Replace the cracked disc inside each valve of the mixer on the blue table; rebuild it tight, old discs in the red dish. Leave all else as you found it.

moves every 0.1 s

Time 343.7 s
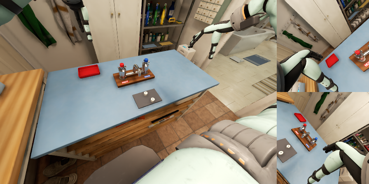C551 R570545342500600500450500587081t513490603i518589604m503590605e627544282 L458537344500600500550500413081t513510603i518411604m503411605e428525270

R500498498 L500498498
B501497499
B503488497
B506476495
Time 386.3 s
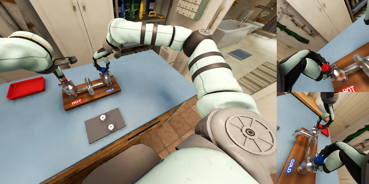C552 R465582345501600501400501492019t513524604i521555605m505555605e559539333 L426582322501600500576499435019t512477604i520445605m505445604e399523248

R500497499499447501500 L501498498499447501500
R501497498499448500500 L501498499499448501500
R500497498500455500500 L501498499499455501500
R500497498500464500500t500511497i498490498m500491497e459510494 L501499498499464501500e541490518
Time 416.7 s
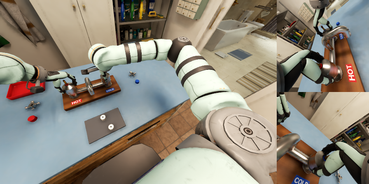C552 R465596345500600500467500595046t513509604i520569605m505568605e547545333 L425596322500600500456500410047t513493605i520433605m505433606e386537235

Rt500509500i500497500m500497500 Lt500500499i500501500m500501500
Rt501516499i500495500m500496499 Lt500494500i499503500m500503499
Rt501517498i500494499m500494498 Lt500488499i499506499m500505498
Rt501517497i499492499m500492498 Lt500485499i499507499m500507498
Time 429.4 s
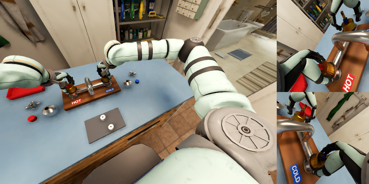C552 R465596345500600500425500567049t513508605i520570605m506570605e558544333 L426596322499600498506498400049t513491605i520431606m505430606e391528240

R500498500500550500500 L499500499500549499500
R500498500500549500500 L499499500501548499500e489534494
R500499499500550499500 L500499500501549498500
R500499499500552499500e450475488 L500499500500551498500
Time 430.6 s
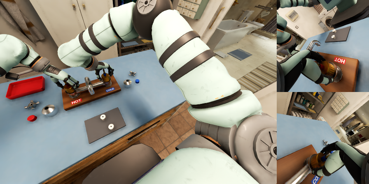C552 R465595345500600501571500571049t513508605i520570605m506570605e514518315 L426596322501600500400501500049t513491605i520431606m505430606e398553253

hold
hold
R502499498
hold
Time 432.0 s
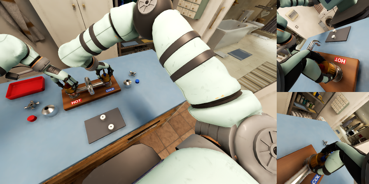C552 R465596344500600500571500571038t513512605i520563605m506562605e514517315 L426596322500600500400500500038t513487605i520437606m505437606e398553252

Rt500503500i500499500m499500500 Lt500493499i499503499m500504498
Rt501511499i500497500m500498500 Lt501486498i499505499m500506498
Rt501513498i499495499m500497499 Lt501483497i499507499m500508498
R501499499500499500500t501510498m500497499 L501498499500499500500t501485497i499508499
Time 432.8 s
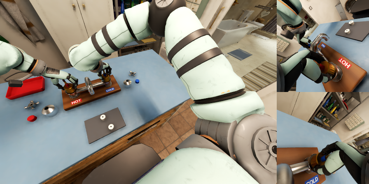C552 R465596344500600500528500596035t513515604i520563605m505562605e523517320 L426596322499600499413499451035t512485604i520438605m506438605e391553244

R501498500499449500500t500514498i500493499 L500498499501448500500
R501498499499448500500m500494498 L500498498501447500500
R501498499500447501500 L501498498501447500500
R501498499500447501500t499513498i499492499 L501498498500448499500
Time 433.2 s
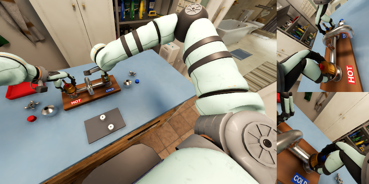C552 R465596344501600500450500587035t513515604i520563605m505562605e544523328 L426596322499600499474499403035t511485604i520438605m506437605e385543235

R501498499499448501500 L501498498500448499500
R501498499499449500500 L501498498501449500500t504485497
R501498498500451500500 L501498498501450501500
R501498499500452501500e511526505 L501498498500451501500
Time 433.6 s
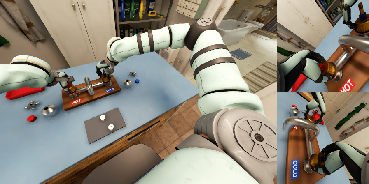C552 R465596344502600501404501527035t512516604i520564605m505563605e558530331 L426596322501600500549499413035t513485604i520437605m506437605e391536241

R501498500499452501500 L502498498500450501500
R501497499499450500500 L502498499500449501500
R501497499499447500500 L502498499500448501500
R501497499498447500500 L501498498499447501500
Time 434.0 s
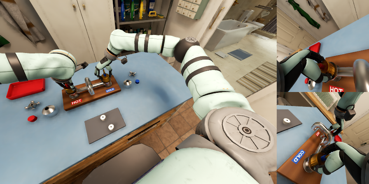C552 R465596345501600501408502461035t513516605i520564605m505563605e554544333 L426596322501600500593499462035t513485604i520437605m506437605e405528255

R501497498498451500500 L502498498499451501500e546486528
R501497498499459501500e457521495 L503498498499459501500e551478523
R501497498500473501500 L502497499500472501500e545480515
R502497498500488500500 L502497499501487501500
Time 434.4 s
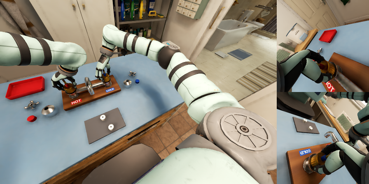C552 R465596344499600500446499416035t512516605i520564605m505563605e540552332 L426596322500600499598500522035t514485604i520437605m506438605e425519264

L502497499
hold
hold
Rt501506499i500495499m500496499e494505498 Lt501492499i499505499m500505499
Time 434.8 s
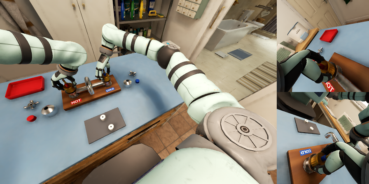C552 R465595344500600500449500414035t512516604i520564605m505564605e539552331 L426595321500600500597500525035t513485604i520437605m506437605e426518264

R501497499500501499500t500501500i500501500m500499500 L502497499500501500500t500501500i500501500m500501500
Rt500499500m500501500e495505497 Li500499500m500499500
R501498498500504500500t500498500i500502500m500502500 L501498499500503500500t500502500i500499500m500499500
R501498498500518500500t500498500i500502500m500502500 L501498499500517500500t500502500i500498500m500498500
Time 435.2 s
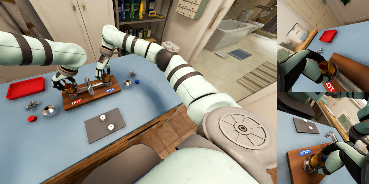C552 R465596345501600500443500418039t511514605i520566606m505566605e539555331 L426596322500600500598500519039t513487604i520435605m506435606e425518264

R501498499500533500500t500497500i500503500m500503500 L501498499500533500500t500503500i500498500m500498500
R501498499500544500500t501494500i500504500m500505500 L501498499500544500500t500504500i500496500m500495499
R501499498500550500500t501495500i500502500 L500499498500550500500
R500499498501552501500t501497500m500502500 L499499498501552499500
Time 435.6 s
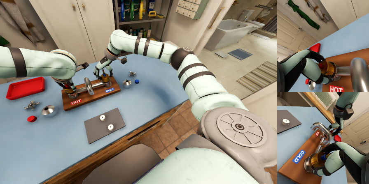C552 R465596345502600500404502473048t512509605i520570606m505570605e554554333 L426596322500600499588500452047t513490604i521431605m506430605e411518256

R499498498501552501500m500499500 L499499499501552499500m500499500
R499498498500552501500m500499500 L499499498500552499500
R500499498499552501500 L499499498500552499500m500501500e467518469
R500499499500552501500 L499499499500551499500
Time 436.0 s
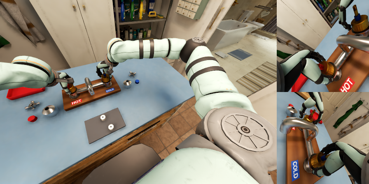C552 R465596345501600499413501549048t512509605i520570606m505570605e560544333 L426596322500600499526499403048t513491604i520431605m506430605e394526243

R500498499500551500500 L499499499500550499500
R500498500500549500500 L499500499500549499500t499500500
R500498500501549500500 L499499500501548499500e488533493
R500499500501550499500 L499499500501548499500
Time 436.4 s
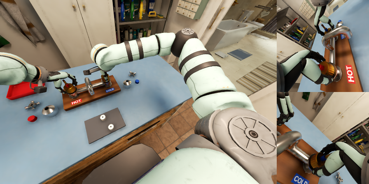C552 R465596345500600499471500596048t512509605i520570606m505570605e548538333 L426596322499600499453499412048t513491604i520431605m506431605e387534236

R500499499500551499500 L499499500500551499500
R500498499500552499500e449477483 L501498500500553499500
R501498499500553499500 L502499499500553499500
R502498498500547499500e451476474 L503498499500547500500e526521534
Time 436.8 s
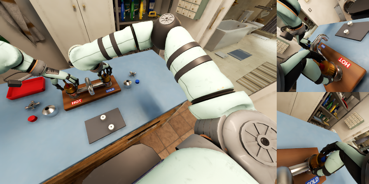C552 R465596345499600500539501592048t512509605i520570606m505570605e528529326 L426596322500600500407500462048t512491604i520431605m506431605e391548244

R502499497500538498500e452468465 L503499499500538500500e527521531
R501496499500525499500e465477471 L502499499500524500500
R499494500501510501500e485492487 L501499498500509501500
hold
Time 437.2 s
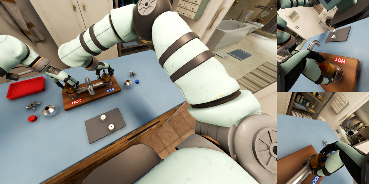C552 R465596345500600500571500570048t512509605i520570606m505570605e514518315 L426596322501600500400501500048t512491604i520431605m506431605e398553252

L502498499500500501500
R502499499t500501500i500499500m500499500 Lt500499500i500501500m500501500
Rt500505500i500495500m500495500 Lt500495500i500505500m500505500
hold
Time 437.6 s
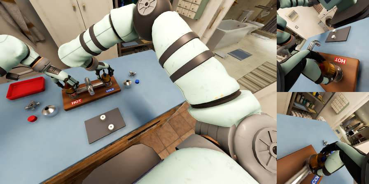C552 R465596345500600500571500571043t513511605i520567606m505567605e514518315 L426596322500600500400500500043t512489604i520433605m506433605e398553252

Rt500505500i500495500m500495500 Lt500495500i500505500m500505500
Rt500504500i500494500m500495500 Lt500501500i500505500m500504500
Rt500499500i500494500m500495500 Lt500501500i500505500m500504500
Rt500501500i500499500m500499500 Li499506500m500499500
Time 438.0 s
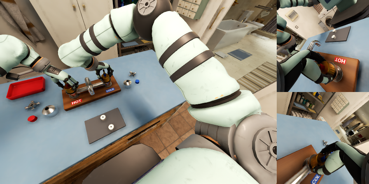C552 R465596345500600500571500571038t513512605i520562606m505563606e514518315 L426596322500600500400500500039t512489604i521438606m506437605e398553252

Rt500507499i499497499m500498499 Lt501495500i499502500m500501500
Rt501514498i499495499m500496498 L500499499t501488499i499504499m500504499
Rt501517497i499493499m500494498 Lt501486498i499505499m500505499
L501499499500499500500t500490499
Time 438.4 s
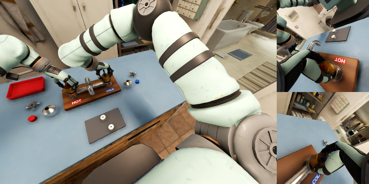C552 R465596345500600500571500571035t513515605i520562606m505563605e514518315 L426596322500600500400500500036t513486605i520438606m506437605e398553253

R501498500500488500500t501516497i499491498m500492498 L501499499500488501500t500489499i499508499m499506499
R501498500499471500500 L501498499500471501500t500489498
R502499499499458500500 L501498499500458501500t501488498i499508498m499507498
R502499499500451500500 L500499500500451500500t502486497i499509498m500507498
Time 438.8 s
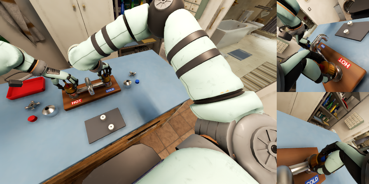C552 R465596345501600499530500596035t514515605i520562605m505562605e523518320 L426596322499600499412498453035t512486605i520439606m505438605e391553244

R501498499500448500500 L500499500501448500500t502485497m500508498
R501498499499448501500 L500498499501447500500
R502498499499448501500 L501498499501447500500
R502498499500447501500 L501498499501448500500
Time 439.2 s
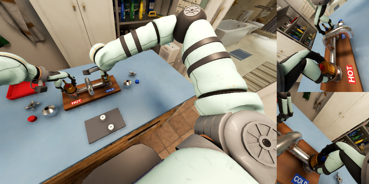C552 R465596345501600499452501588035t514515605i520562605m505562605e544524329 L426596322499600499472499404035t512486604i520439605m505438605e386543235

R502498499500447501500 L501498498501448500500
R502498499499449500500t498515497 L501498498500449500500
R502498499499450500500 L501498499500449500500
R502498499499450501500e514529505 L501498498500449501500
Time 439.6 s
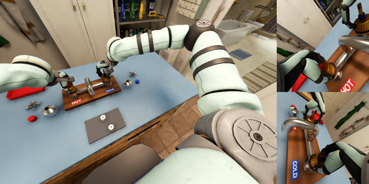C552 R465596344502600500404502528035t514516605i520563605m505563605e558531331 L426596322501600499548499412035t512486604i521439605m505438605e391535242

R502498499499450501500 L501498498500449501500
R502498500499448501500 L501498499500449501500
R502498499499447501500 L501498498500448501500
R501498499499447501500 L501498498499447501500
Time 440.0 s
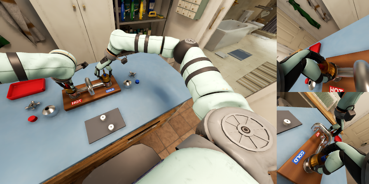C552 R465596345501600500412501452035t513516604i520563605m505564605e554546333 L425596322500600500596500472035t512486604i521439605m505438605e405528256

R501498499499451500500 L502498499499451501500
R501497499499459500500e457519494 L502499498499460501500e549482522
R501497499499472500500 L502498498500473500500e543480515
R502498499500488500500e482508496 L502497499501487500500
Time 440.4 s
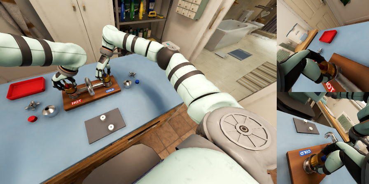C552 R465596345500600499449500414035t513516604i520563605m505564606e539553332 L425596322500600500597500524035t512485604i521439606m505437605e424520264

Rt499513497i499489498m500489497 L502498499500497500500
hold
L502498499
Rt500507499i499495499m500495499 Lt501493499i499505499m500504499
Rt500501500i499500500m499500500 Lt500501500i500501500m500501500
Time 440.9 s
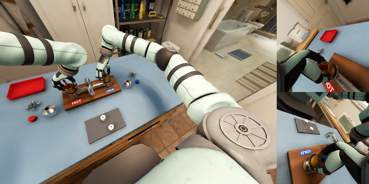C552 R465596345500600500449500414035t512516604i521563605m506564606e538554332 L426596322500600500597501525036t512486604i521438606m505437605e426519265

Rt500499500i500501500m500501500e495505499 L502498499500501500500i500499500m500499500
Rt500498500i500502500m500502500 Lt500502500i500498500m500498500
R501498499499510500500t500498500i500502500m500502500 L502498499500510500500t500502500i500498500m500498500
R501498498500526500500t500497500i500502500m500502500 L501498499500526500500t500503500i500498500m500498500
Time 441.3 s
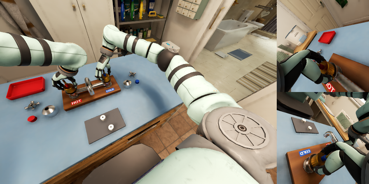C552 R465596345500600500444500417040t512514604i521566606m505567606e540555332 L426596322499600500598501518040t512488604i521435606m505434606e424519264

R501498498500540499500t500495500i500505500m500504500 L501499498500539500500t500504500i500494500m500495500
R501499498500548500500i499504500 L500499498500547499500t501503500i499494499
R500499498500551500500i499502500m500502500 L500499499500551499500i499496499
R499499498500553500500 L499499498500553500500i499499500m500499500e457514472
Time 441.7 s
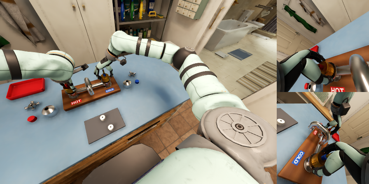C552 R465596345502600500402502482048t512510605i520570606m505571606e556553333 L426596322499600499582500443049t512491604i520430605m505430606e408520255

R499498498500553501500i500499500m500499500e516482500 L499499498500552500500
R500498498500551501500 L499499498500552499500i500501500
R500499499500551500500 L499500499499552499500m500501500
R499497500501551500500 L498498499500551499500
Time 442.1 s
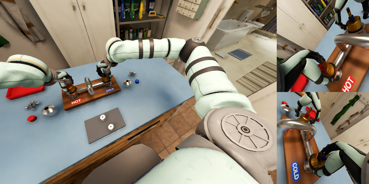C552 R465595344501600499418501557048t512509604i520570606m505570606e560544333 L426595322499600499517499401048t513491604i520431605m505430606e393527241

R500499499501551500500 L499499499500549499500
R500498499501549500500 L500499499500548499500
R500498500500549500500 L499499500500548499500e492535498
R500499499500551499500 L499499500500550498500
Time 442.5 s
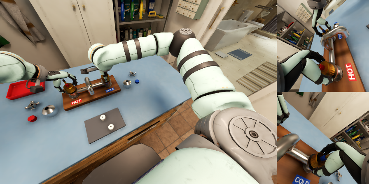C552 R465596345500600499480501598048t512509604i520570606m505570606e546538333 L425596322498600499445498416048t513491604i520431605m505431606e387537236

R500499499500552499500e449476486 L500499500499552498500
R501499499501553499500 L501499499500553499500
R502498499501551498500e452480478 L502498499501551499500
R502499498500543498500e451471469 L503498499500543500500e527519533
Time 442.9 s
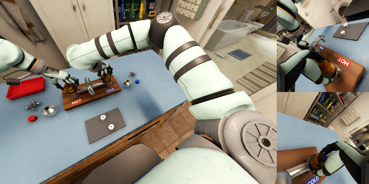C552 R466596344501600499553500585048t512509604i520570606m505570606e526528325 L426596322500600500402500479048t513491604i520431605m505431606e393549246

R501498498500532499500e457468465 L503498499500531501500e525517528
R500494500500517500500 L501499499500516501500
hold
R502499499500500500500
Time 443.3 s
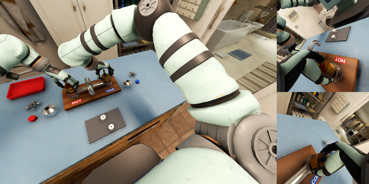C552 R465595345500600499571500571048t512509604i520570606m505570606e515519316 L426596322500600500400500500048t513491604i520431605m505431606e399554253

hold
hold
hold
Rt500501500m500498499 Lt500499500i500501500m500502499
Rt500505500i500496500m500494500 Lt500495500i500505500m500505499
